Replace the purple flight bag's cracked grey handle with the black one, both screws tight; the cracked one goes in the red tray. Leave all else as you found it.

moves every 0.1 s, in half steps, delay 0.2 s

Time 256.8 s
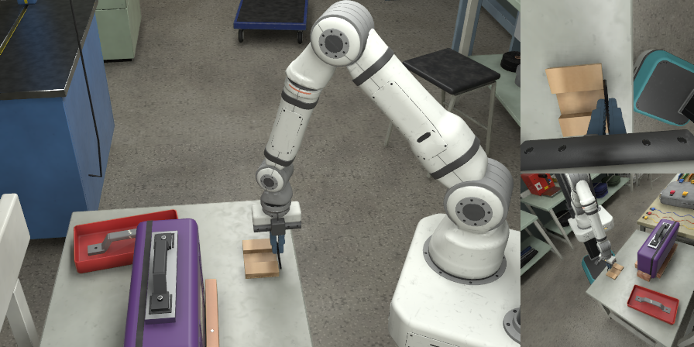C536 R507761533499600502600500510004e538616518

R502502496513496508500
R502502496510496507500
R504502495508498504500
R502502496507500502500
R503502498507500502500
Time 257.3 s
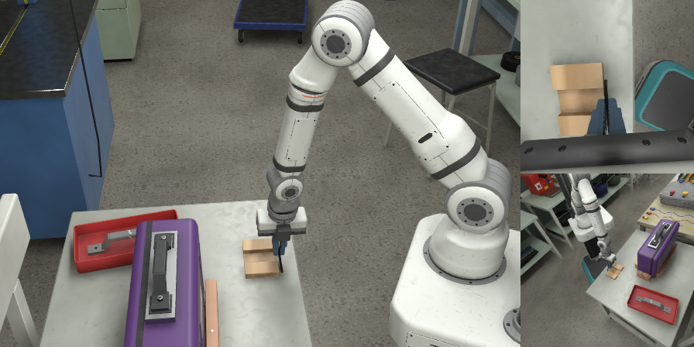C536 R508762532493599512599505512004e537615515

R503502498508498504500
R502502499508498504500
R502502499508498504500
R503502498508500504500
R503504498515500503500
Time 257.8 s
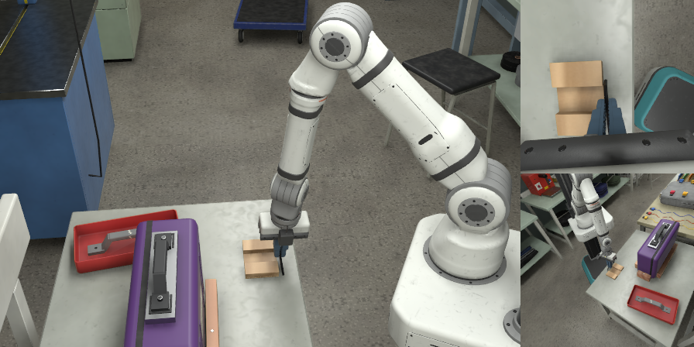C536 R508762532490598519599507514004e536615513

R500506497522502503500
R499504498518502504500
hold
hold
hold
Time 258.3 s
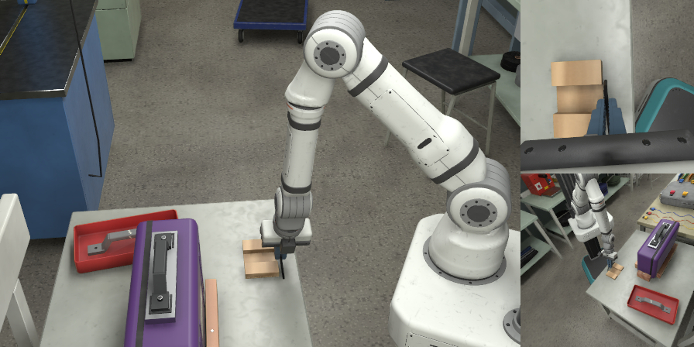C536 R508763531487594531599509514004e533617508

R500500500500500500510
R500500500500500500505
hold
hold
hold
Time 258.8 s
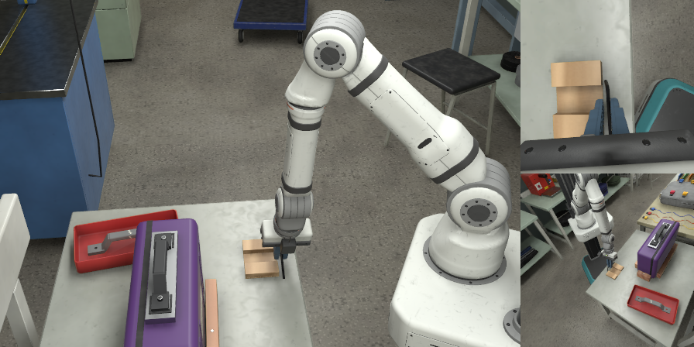C536 R508763531487594531599509514009e533617508

hold
R498500504
R496500508
R497500510
R498500511
R498500511
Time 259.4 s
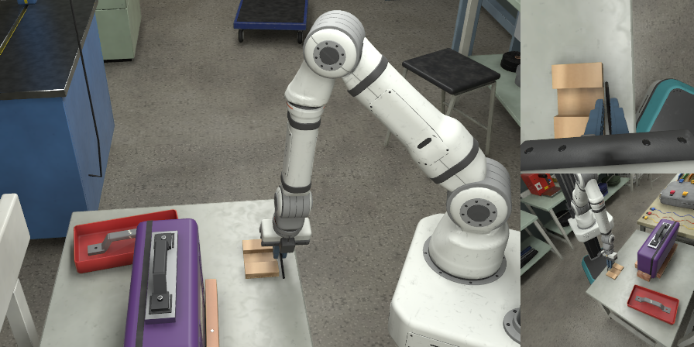C536 R508763532487594531599509514009e533617509

R498500511
R498500511
R498500511
R498500511
R498500511
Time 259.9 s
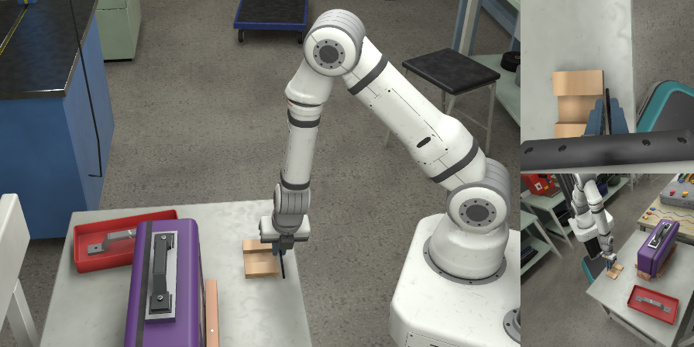C536 R507763535487594531599509514009e533617511

hold
R500500503
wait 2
R503500500500500500491
hold
R503500500
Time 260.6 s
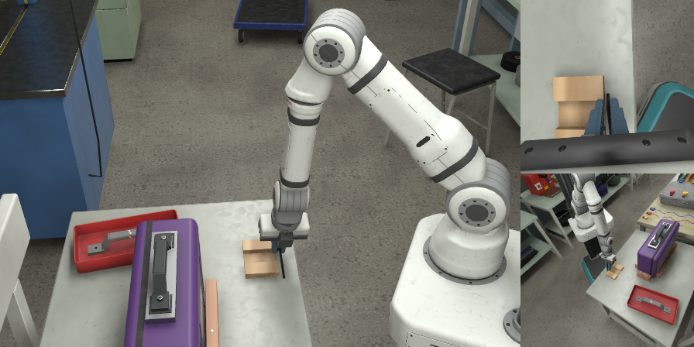C536 R507763537487594531599509514008e533618513

hold
hold
hold
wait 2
R501494502495500496500
R501488502491500494500
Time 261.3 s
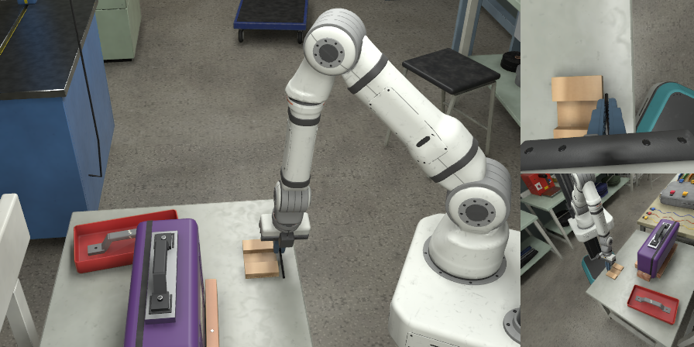C536 R508763537487594531599508514004e533618513

R500486503491500494500
R500488500494498495500
R500490500494498495500
R500490500494500495500
R498490501495500496500
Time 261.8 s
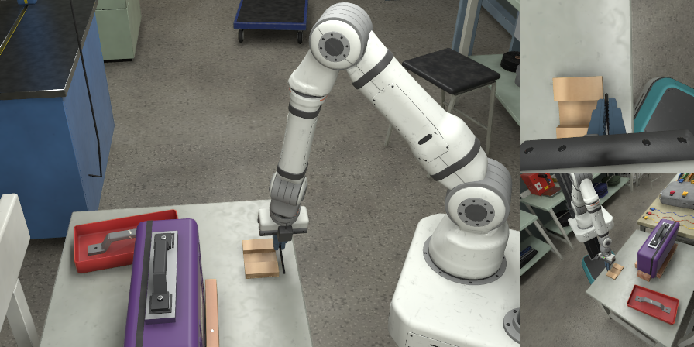C536 R508760537492597524599504514004e537615514

R500490500495500496500
R500490500495500496500
R499488498495498496500
R493474488494492495500
R484456472491486492500
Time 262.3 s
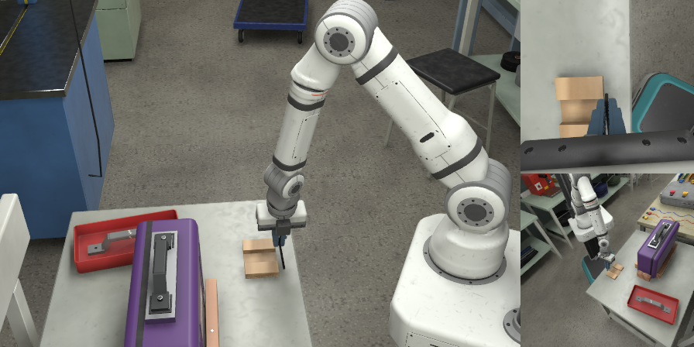C536 R508758537496598519599501515004e539613515

R473442448491476492500
R464438429494468492500
R458436419495462494500
R456436415496460495500
R456436415496460495500
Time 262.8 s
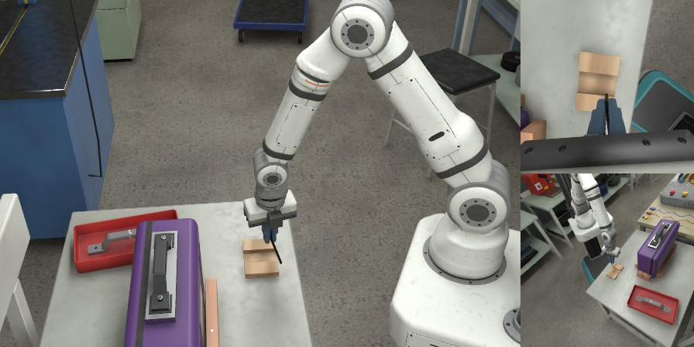C536 R500744523498599514593497536004e545605504

R456434415496462495500
R456434415495462494500
R456434415495460494500
R454434417495460496500
R454434417495462496500
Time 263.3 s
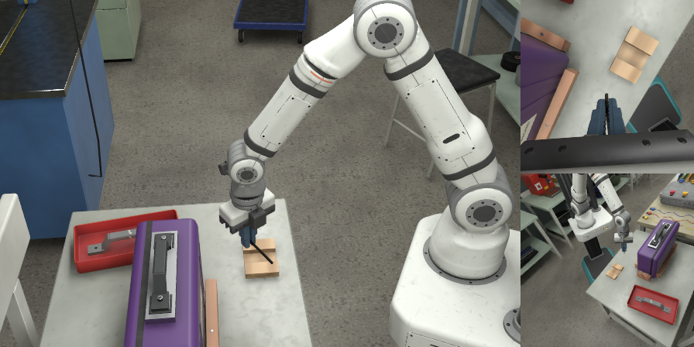C536 R489727501499599510575494566004e551600492

R456434415495462496500
R455436414495460496500
R455438414496460498500
R455440414496462498500
R452446411495462496500
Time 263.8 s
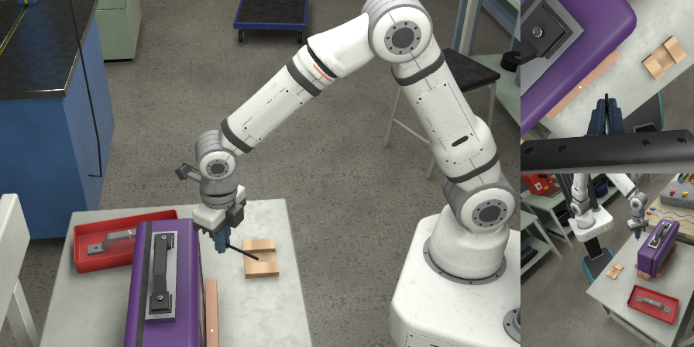C536 R477710479499600506547495588004e553599484

R450456408495460496500
R449466403494460499500
R449474403494462499500
R455486414494468499500
R462496431497474500500
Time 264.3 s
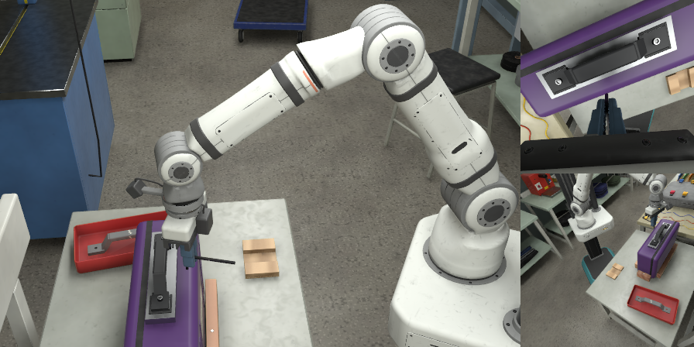C536 R463698453500600502510498599004e547604475

R477504457497482500500
R489506478
R497506492498498501500
hold
hold
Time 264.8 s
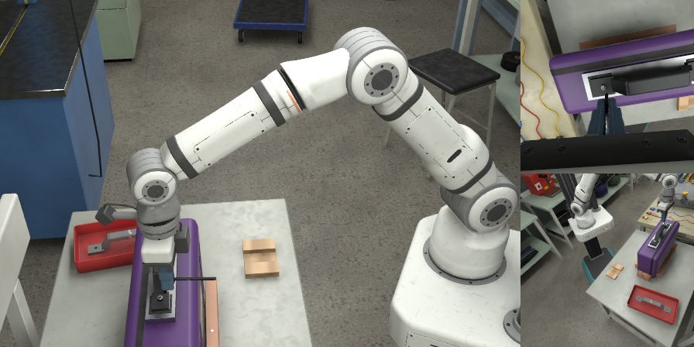C536 R459699445500600500500500600004e541609470

hold
R496502501
R492504499
R490506497
R490506497
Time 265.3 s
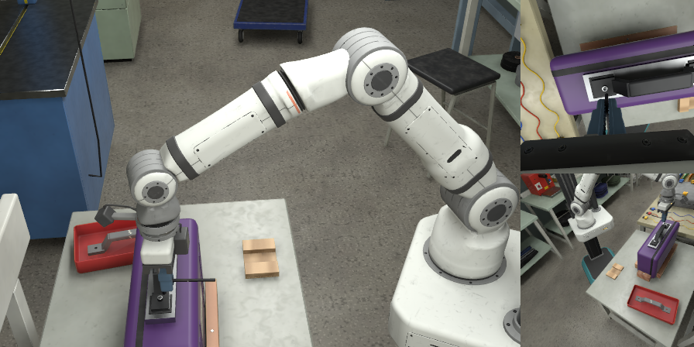C536 R458700445500600500499500600004e541609470

hold
hold
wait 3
R499502498
R500504497
R500504497
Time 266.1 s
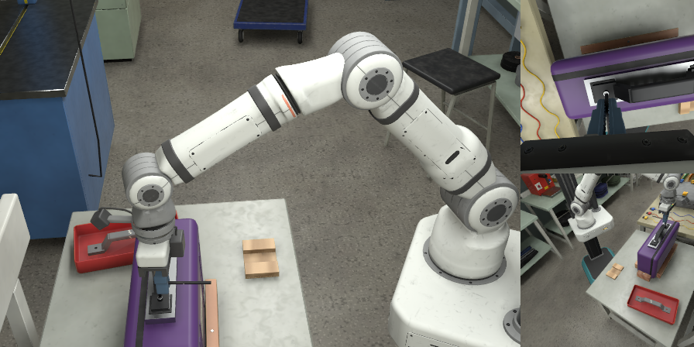C536 R457701444500600500500500600004e540610470

R502504499
R500504500
R500506500
R502498499
hold
hold
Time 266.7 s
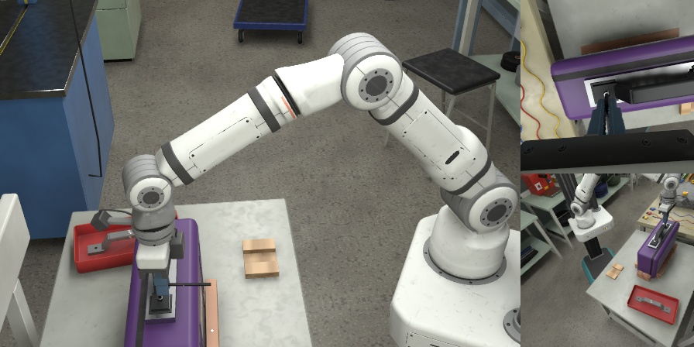C536 R457701444500600500500500600004e540611469

R500500500
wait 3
R500502500499504498500
R500506500499514498500
R499506498500526500500
R500506497500534500500
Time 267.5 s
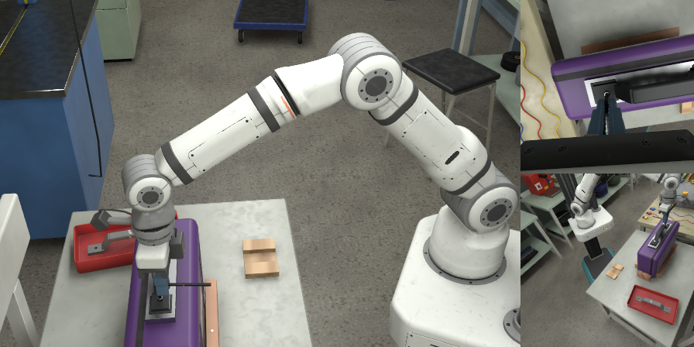C536 R456701444500600500506500600004e539611470

R500506497500538500500
R500506497500540500500
R500502497500540500500
R499502498500540500500
R499502498499540498500
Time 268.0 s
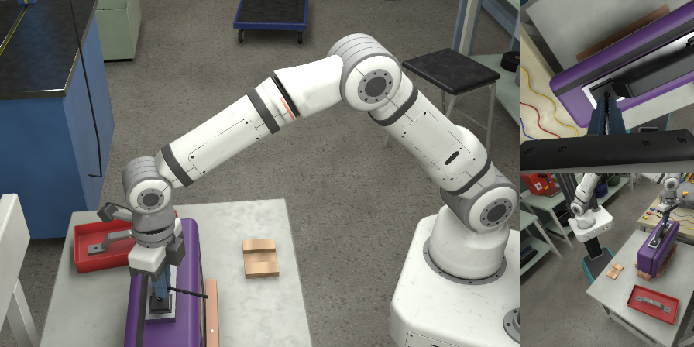C536 R456702443500600500539501592004e539611469

R499504498502540499500
R499504498502540499500
R499504498500540500500
R499504498500540500500
R499502498502540499500
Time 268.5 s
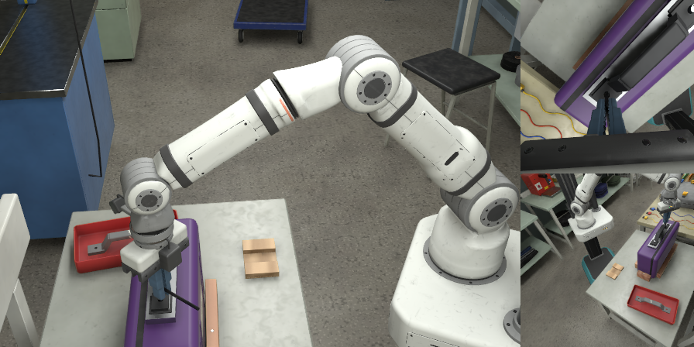C536 R456702443500600499568501573004e539611469

R499504498502540499500
R497504500500540500500
R497504500500540500500
R497502500502536499500
R499502498502526499500
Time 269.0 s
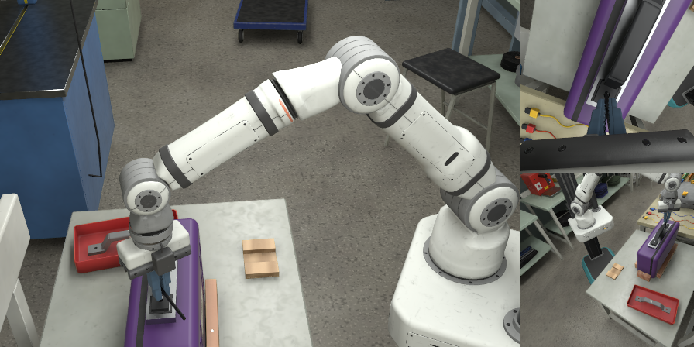C536 R455702442500600499589501546004e538612469

R500504500500518500500
R500504500500516500500
R500504500502514499500
R500504500502514499500
R500504500500518500500
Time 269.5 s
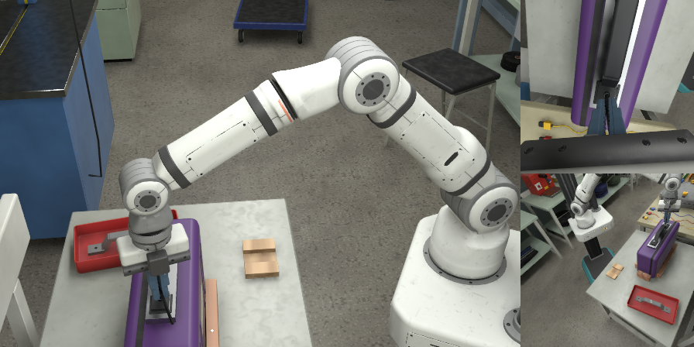C536 R455702442500600499594500533004e538612469

R499502498500528500500
R497502500502532499500
R499504498502526499500
R500504500500520500500
R500504500500514500500
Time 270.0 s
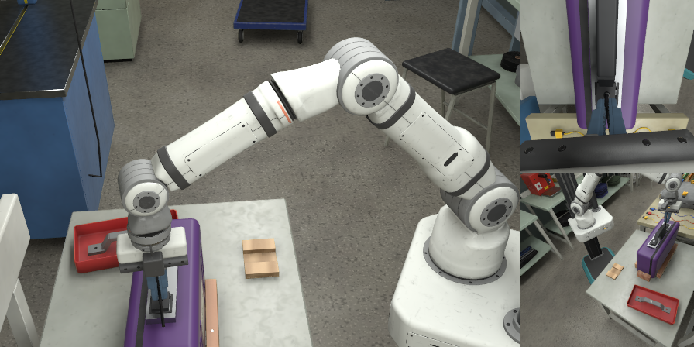C536 R455702442500600500599500514004e538612468

R500502500499514498500
R500502500500514497500
R499502498502518499500
R497502500502528499500
R497502500500536500500
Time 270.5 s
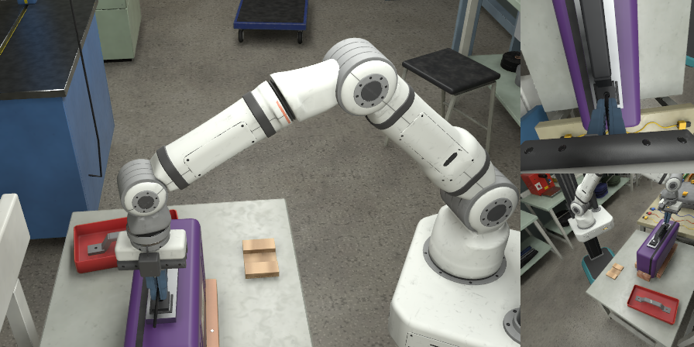C536 R455703442500600500600500500004e538613468

R497502500500538500500
R497502500500538500500
R497504500500540500500
R498504501500540500500
R498504501500538500500
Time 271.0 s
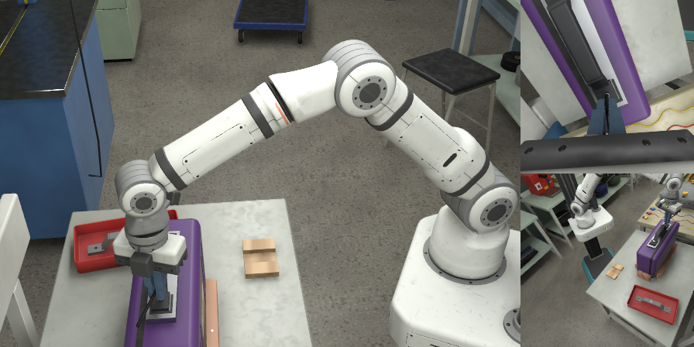C536 R454703442500600500594500467004e537613468

R498504501499538498500
R498504501499540498500
R498504501500540500500
R498504501500538500500
R498504501500538500500
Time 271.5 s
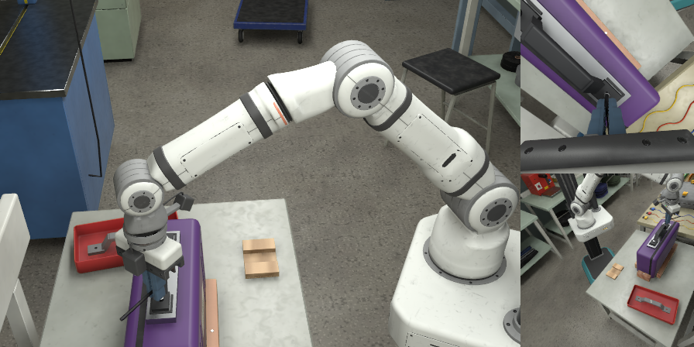C536 R453703443500600500575500434004e537613469

R498504501500540500500
R500504500500540500500
R500504500500538500500
R500504500499538498500
R500504500499540498500
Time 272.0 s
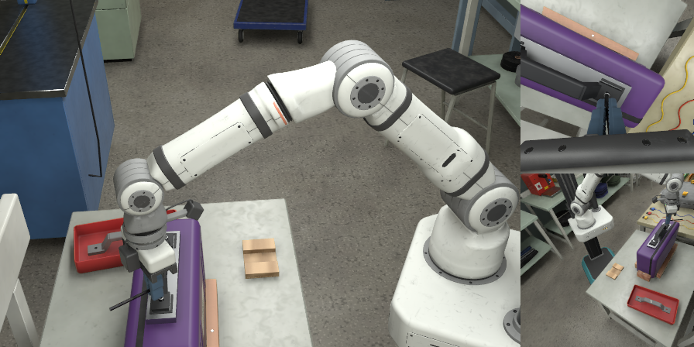C536 R453703443500600500549500413004e537613469

R500504500499540498500
R500504500502538499500
R500504500502538499500
R500504500500540500500
R500504500498540501500
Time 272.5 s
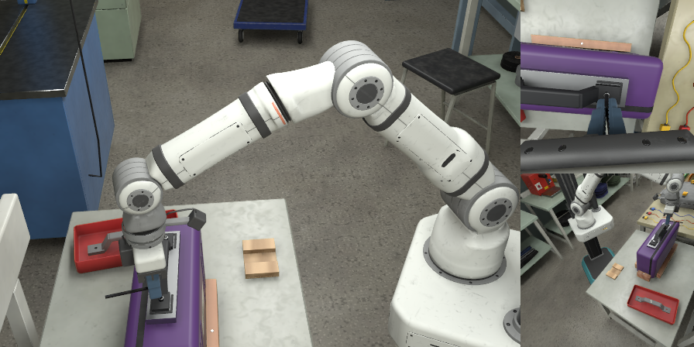C536 R453703444500600500519500402004e536614469

R500504500500540500500
R500504500499538498500
R500504500499538498500
R502504499500540500500
R502504499500540500500
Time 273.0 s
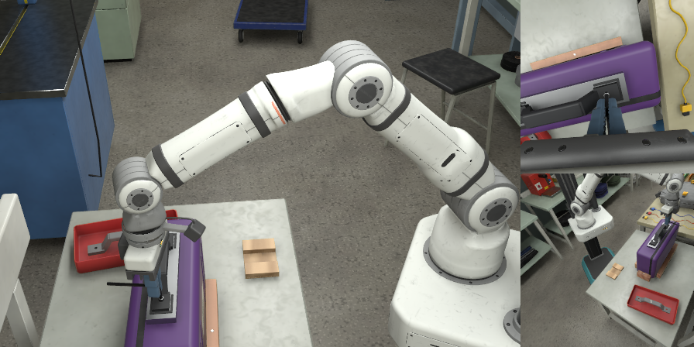C536 R453703444500600500484500401004e536614469

R502504499500538500500
R502504499500538500500
R502504499500536500500
R502504499497532500500
R502504499497522500500
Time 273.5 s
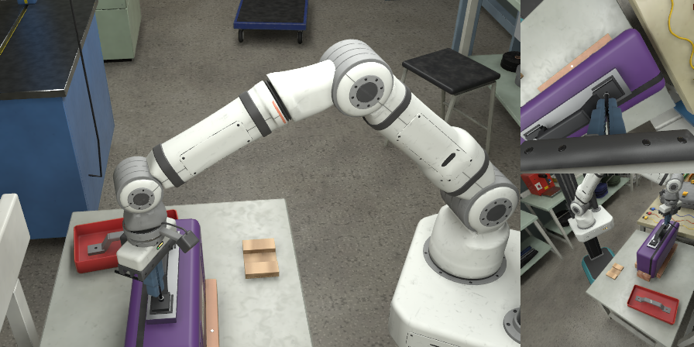C536 R453703445500600501452500412004e536613469

R500504497500512500500
hold
hold
hold
R502504499497512500500
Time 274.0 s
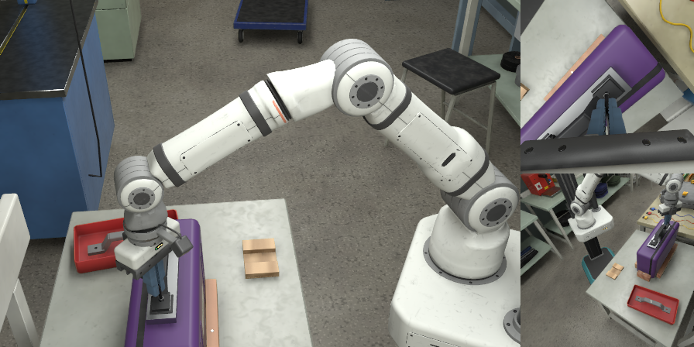C536 R453703445500600500443500418004e536613470

R502504499497526500500
R502504499500534500500
R502504499500534500500
R502504499497536500500
R499500498500490500500
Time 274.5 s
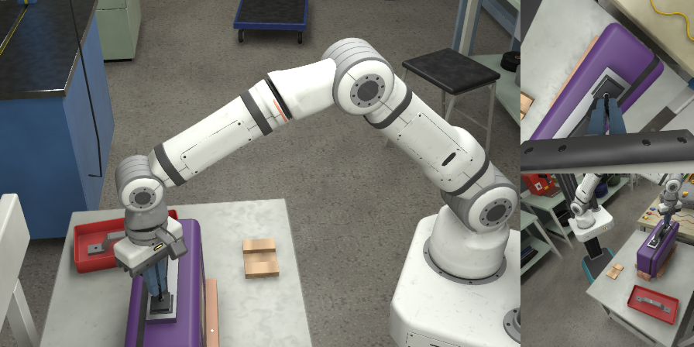C536 R453703446500600500428500430005e537613470

hold
hold
hold
hold
R500500500498492501500
R500500500497484502500
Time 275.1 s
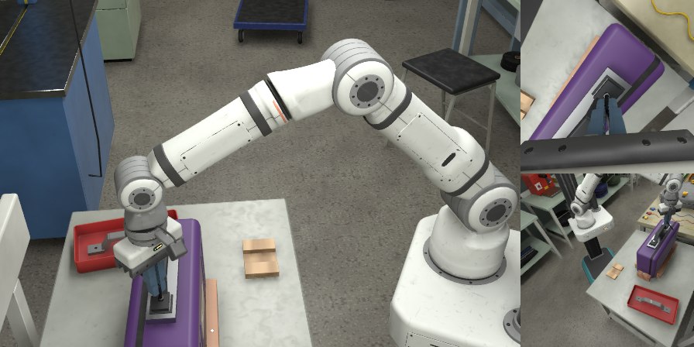C536 R453703445500600501432501426004e537613470

R500500500498486501500
hold
hold
R500498500
R500494500
